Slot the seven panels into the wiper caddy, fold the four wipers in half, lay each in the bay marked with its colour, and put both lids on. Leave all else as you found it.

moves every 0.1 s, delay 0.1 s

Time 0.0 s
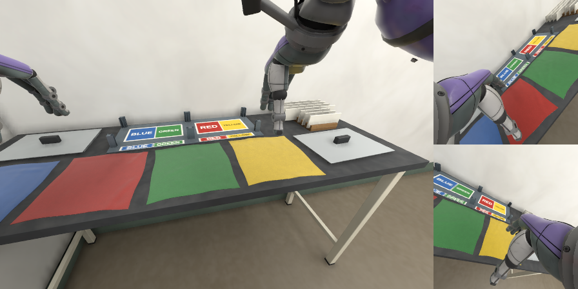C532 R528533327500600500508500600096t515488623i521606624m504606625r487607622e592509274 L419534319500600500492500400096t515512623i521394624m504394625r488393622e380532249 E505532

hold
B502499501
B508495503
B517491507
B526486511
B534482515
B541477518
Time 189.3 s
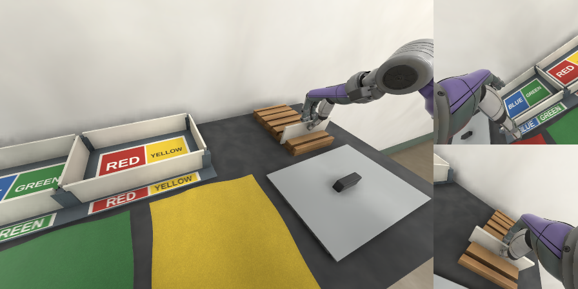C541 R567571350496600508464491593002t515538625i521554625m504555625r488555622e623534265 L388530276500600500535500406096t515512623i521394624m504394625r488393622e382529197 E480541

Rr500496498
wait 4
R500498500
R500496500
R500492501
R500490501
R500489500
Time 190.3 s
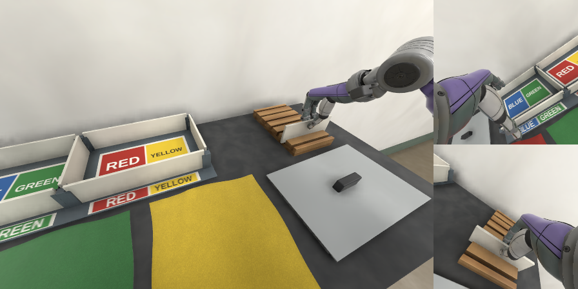C541 R567570350497600508464492593001t515539624i520554625m504555625r487555622e623533265 L388530276500600500535500406096t515512623i521394624m504394625r488393622e382529197 E480541

R500489500
R500490500
R500494500
Rt501521491i500487494
R500499500
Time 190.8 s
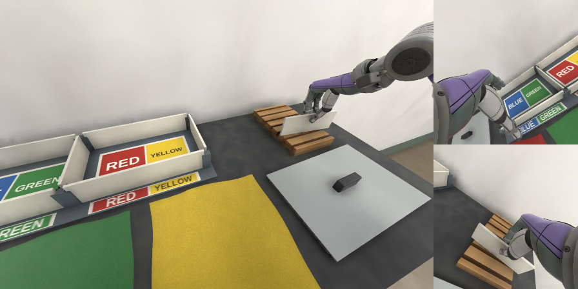C541 R567565350497600508464491593001t516539624i520555625m504554625r487553621e623533266 L388530276500600500535500406096t515512623i521394624m504394625r488393622e382529197 E480541

hold
hold
R500495500
R500489500
R500481500
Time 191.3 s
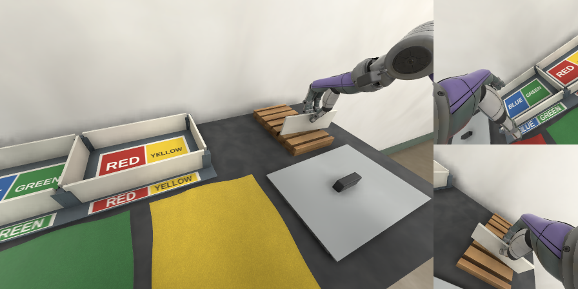C541 R567565350496600508464491593000t516539624i521555625m504554625r487553621e623533266 L388530276500600500535500406096t515512623i521394624m504394625r488393622e382529197 E480541

R497477499500499500500
R487477498500496500500
R476482496500492499500
R465489494500488499500
R458495493500486500500
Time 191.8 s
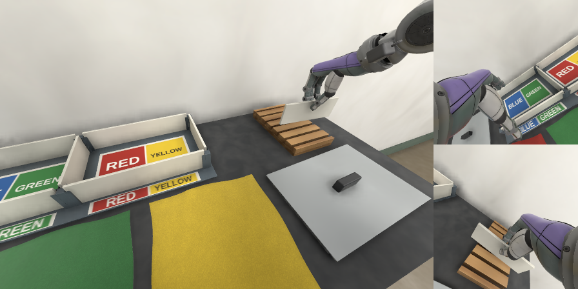C541 R562554350496600508459491591000t516539624i521555625m504554625r487553621e621531270 L388530276500600500535500406096t515512623i521394624m504394625r488393622e382529197 E480541

R454497492500484500500
R453497492500484500500
R455497492500485501500e486492521 Le499500500
R454497492500485501500e483491522
R454497492500484500500e482491523
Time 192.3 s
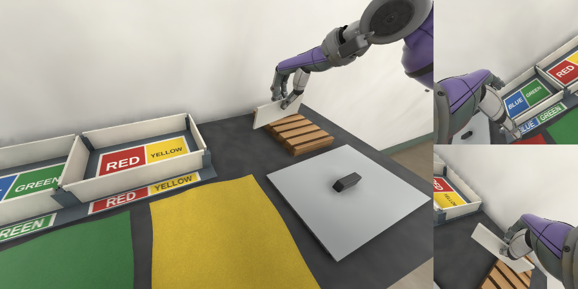C541 R540553346495600507437492577000t516539624i521555625m504554625r487553621e615529281 L388530276500600500535500406096t515512623i521394624m504394625r488393622e382529197 E480541

R454498492500484500500
R454498492500485500500t500521491i499487495
R455498492500485500500
R454498491500485500500
R454499491500485501500e473493521
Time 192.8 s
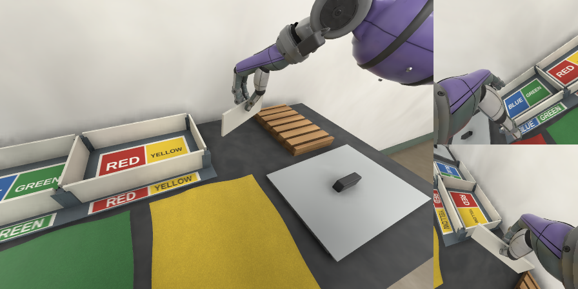C541 R519552342494600505420492559000t516539624i522555625m504554625r487553621e604525293 L388530276500600500535500406096t515512623i521394624m504394625r488393622e382530198 E480541

R455499491500485501500
R455499490500485500500
R455500490500486500500
R454500490500486500500
R456501490500486500500e464497517
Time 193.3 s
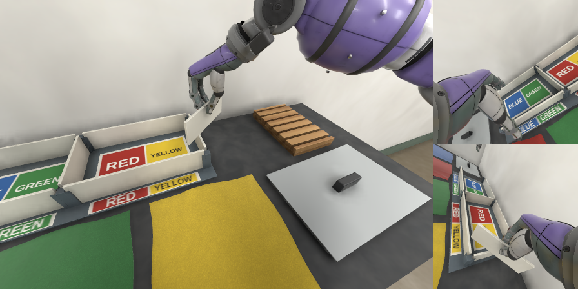C541 R492551336493600503406492533000t516539624i522555625m504554625r487553621e587522305 L388530276500600500535500406096t515512623i521394624m504394625r488393622e382530198 E480541

R455501489500485500500e462496515
R455501489501486501500e462499513
R454501488500486501500e458500512
R456502488500486500500
R455501488500486500500
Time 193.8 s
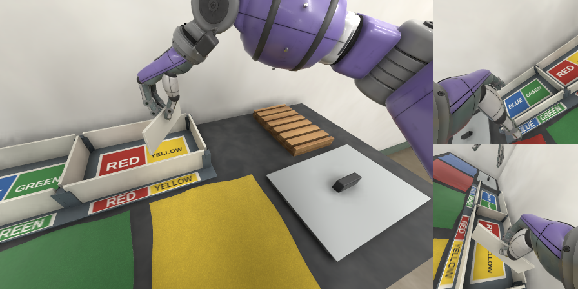C541 R469552330492600501401492508000t516539624i522555625m504554625r487553621e567521313 L388530276500600500535500406096t515512623i521394624m504394625r488393622e382530198 E480541

R455502488500487500500
R455501488501487500500t499521492r501497499
R454502488500486500500e451500498
R455502488500486500500
R456501489500486500500
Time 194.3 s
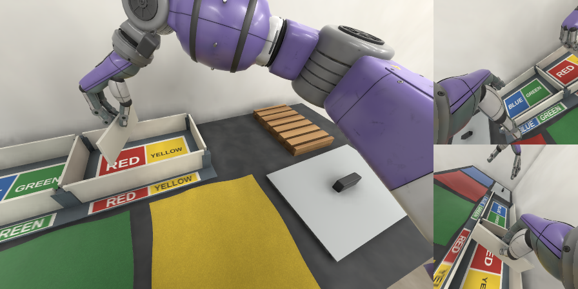C541 R446553324493600499402493483001t515539625i522555625m504554625r488553621e543523314 L388530276500600500535500406096t515512623i521394624m504394625r488393622e382530198 E480541

R459502489501487500500
R464501491501489501500
R470501492500491500500
R479501494500494500500e473496487
R486501496500496500500e482494490
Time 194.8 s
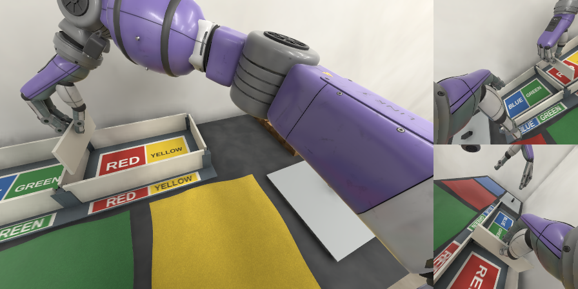C541 R426553319494600497408493462001t515539625i522555625m504554625r488553621e518524308 L388530276500600500535500406096t515512623i521394624m504394625r488393622e382530198 E480541

R493500499
hold
hold
hold
B500501500
B500504500
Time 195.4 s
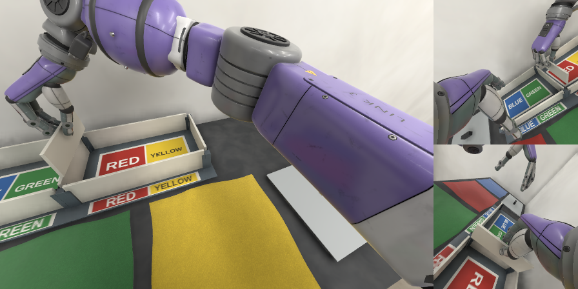C541 R422554317494600497409493459001t515539625i522555625m504554625r488553621e513522305 L388530276500600500535500406096t515512623i521394624m504394625r488393622e382530198 E480541

B500508500
B500512500
B500516500
B500520500
B500524501
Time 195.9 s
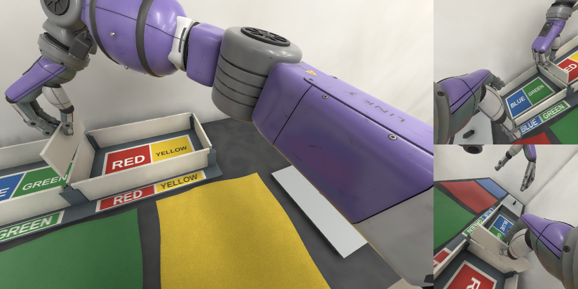C541 R422554317494600497409493459001t515539625i522555625m504554625r488553621e513522305 L388530276500600500535500406096t515512623i521394624m504394625r488393622e382530198 E480541

B500527501
B500530500
B500532500
B500535500
B501537501
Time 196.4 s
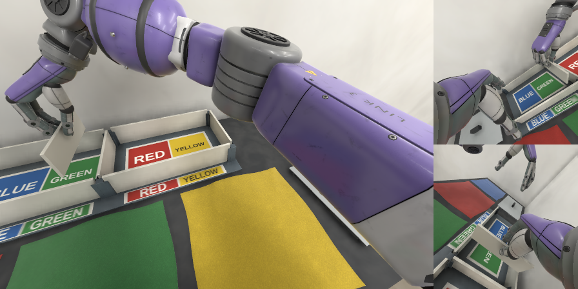C541 R422554317494600497409493459001t515539625i522555625m504554625r488553621e511522304 L388530276500600500535500406096t515512623i521394624m504394625r488393622e380530197 E480541

B501539501
B500540501
B500540500
B500540500
B500541500
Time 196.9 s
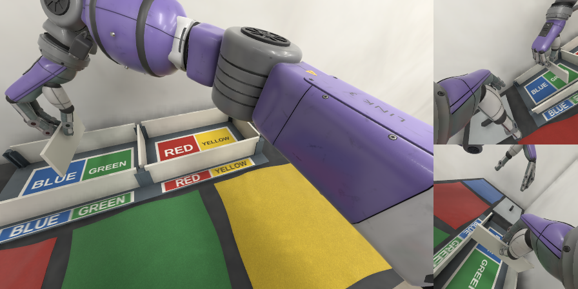C541 R422554317494600497409493459001t515539625i522555625m504554625r488553621e513522305 L388530276500600500535500406096t515512623i521394624m504394625r488393622e382530198 E480541

B500540501
B500539501
B500536501
B500535500
B501532500
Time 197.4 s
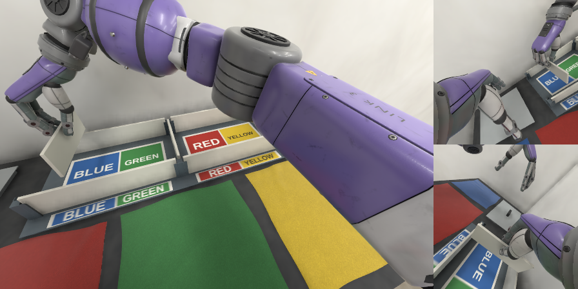C541 R422554317494600497409493459001t515539625i522555625m504554625r488553621e513522305 L388530276500600500535500406096t515512623i521394624m504394625r488393622e382530198 E480541

B501530500
B500527501
B500524500
B500520500
B500516500
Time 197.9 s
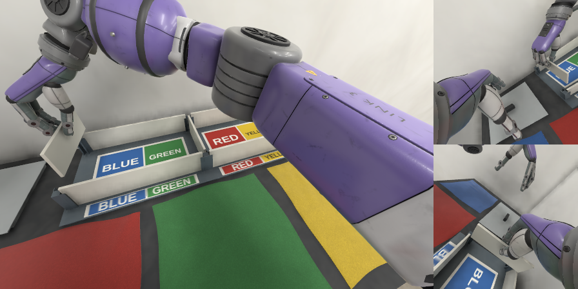C541 R422554317494600497409493459001t515539625i522555625m504554625r488553621e513522305 L388530276500600500535500406096t515512623i521394624m504394625r488393622e382530198 E480541

B500512501
B500508500
hold
hold
hold
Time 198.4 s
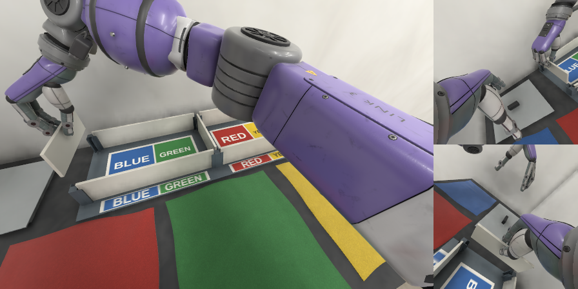C541 R422554317494600497409493459001t515539625i522555625m504554625r488553621e513522305 L388530276500600500535500406096t515512623i521394624m504394625r488393622e382530198 E480541

hold
hold
hold
hold
R500501499501500500500
R500502499502499500500
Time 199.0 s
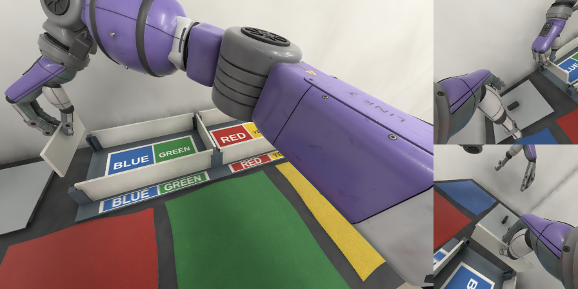C541 R422554317494600497409493459001t515539625i522555625m504554625r488553621e513522305 L388530276500600500535500406096t515512623i521394624m504394625r488393622e382530198 E480541

R501504499503498500500
R502505499504498500500e506497502
R501506498504498500500
R501506498503498500500
R500507498
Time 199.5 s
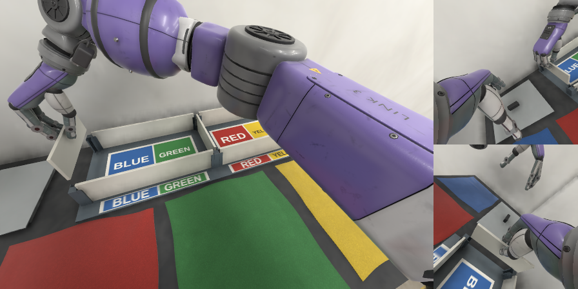C541 R423556317494600502410495456001t515539625i522555625m504554625r488553621e514522306 L388530276500600500535500406096t515512623i521394624m504394625r488393622e382530197 E480541

R500506500
R500504500
Rt499521491i498486494m500496498r501496498
hold
hold
